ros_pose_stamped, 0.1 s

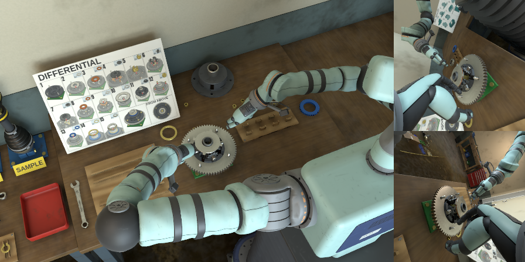R 414 123 135, 35 12 -93, -26 96 2, 26, tips 13 13 104, 13 66 105, 5 37 62. L 359 328 136, 35 10 -93, -26 96 1, 24, tips 12 -14 104, 12 -65 105, 6 -36 62. Base. Camera -170 473 1180, 49 -18 -85, -37 -93 -1
right_pose: {position: {x: 0.4141, y: 0.1231, z: 0.1348}, orientation: {x: -0.128, y: 0.974, z: 0.036, w: 0.185}}
right_gripper: {position: 0.0255}
right_thumb: {thumb_x: 0.0127, thumb_y: 0.0132, thumb_z: 0.1040}
right_index: {index_x: 0.0128, index_y: 0.0661, index_z: 0.1050}
right_middle: {middle_x: 0.0055, middle_y: 0.0367, middle_z: 0.0624}
left_pose: {position: {x: 0.3591, y: 0.3281, z: 0.1358}, orientation: {x: -0.130, y: 0.974, z: 0.027, w: 0.185}}
left_gripper: {position: 0.0241}
left_thumb: {thumb_x: 0.0124, thumb_y: -0.0138, thumb_z: 0.1041}
left_index: {index_x: 0.0123, index_y: -0.0648, index_z: 0.1052}
left_middle: {middle_x: 0.0056, middle_y: -0.0362, middle_z: 0.0619}
base: {forward: 0.0000, left: 0.0000, turn_left: 0.000}

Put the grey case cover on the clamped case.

right_pose: {position: {x: 0.4135, y: 0.1246, z: 0.1379}, orientation: {x: -0.126, y: 0.974, z: 0.035, w: 0.185}}
right_gripper: {position: 0.0280}
right_thumb: {thumb_x: 0.0127, thumb_y: 0.0098, thumb_z: 0.1040}
right_index: {index_x: 0.0128, index_y: 0.0689, index_z: 0.1050}
right_middle: {middle_x: 0.0055, middle_y: 0.0367, middle_z: 0.0625}
left_pose: {position: {x: 0.3591, y: 0.3307, z: 0.1370}, orientation: {x: -0.130, y: 0.974, z: 0.028, w: 0.185}}
left_thumb: {thumb_x: 0.0123, thumb_y: -0.0133, thumb_z: 0.1049}
left_index: {index_x: 0.0123, index_y: -0.0646, index_z: 0.1052}
left_middle: {middle_x: 0.0056, middle_y: -0.0362, middle_z: 0.0620}
base: {forward: 0.0000, left: -0.0002, turn_left: 0.000}
